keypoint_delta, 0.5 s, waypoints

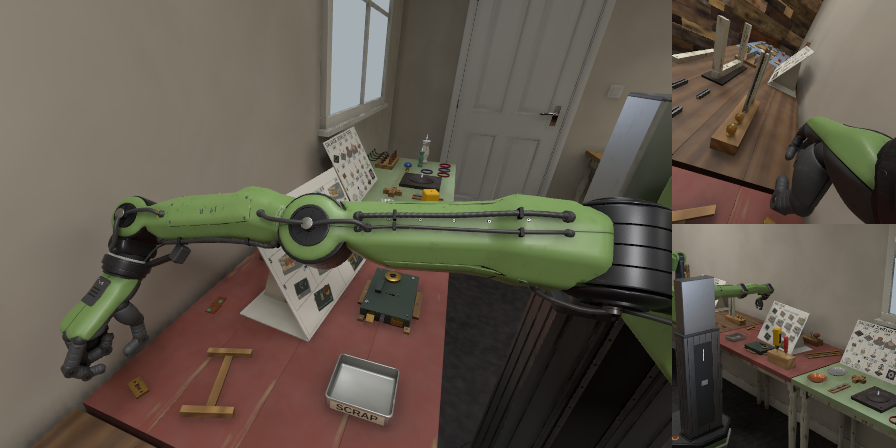R -320 420 330, 7 99 -9, -52 -4 -85, 14, tips 17 27 106, 17 67 107, 6 43 74, -10 40 66. Base. Camera 550, 2 45 89, 100 -3 0

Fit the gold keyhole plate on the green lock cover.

R490598532476497542463502541t500499500i500500500m499500500r500501500 B500500500
